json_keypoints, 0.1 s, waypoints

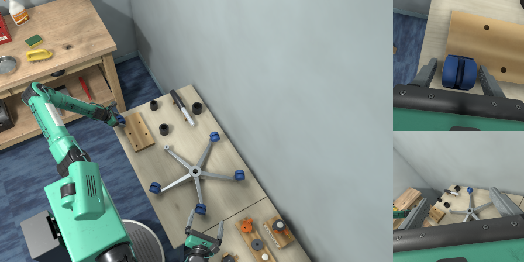R 429 -244 530, 66 71 -23, 64 -70 -32, 110. L 385 635 25, 56 -1 -83, -2 -100 0, 75. Base. Camera 182 -493 1781, 28 41 -87, 86 -51 4
{"right": {"points": [349.5, -329.8, 556.9, 387.3, -198.8, 550.5, 470.9, -289.5, 509.3]}, "left": {"points": [317.5, 635.8, 124.8, 383.8, 586.9, 25.3, 385.5, 682.3, 25.4]}, "base": [0.0, 0.0, 0.000]}

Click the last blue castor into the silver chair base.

{"right": {"points": [349.3, -330.4, 556.7, 387.1, -199.4, 550.4, 470.7, -290.0, 509.2]}, "left": {"points": [317.9, 635.2, 121.1, 385.4, 586.9, 22.1, 386.5, 682.3, 22.3]}, "base": [0.0, 0.4, 0.000]}
